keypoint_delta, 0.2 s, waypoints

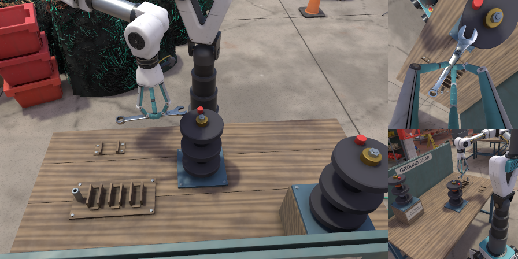R -134 671 696, -1 100 2, 21 2 -98, 7, tips 0 -18 198, 2 4 198, -5 4 198. Base. Camera 971, -1 73 68, 100 1 0

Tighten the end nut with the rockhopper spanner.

R520500490508500526496501475t500525491i470480482m529482483 B500500500
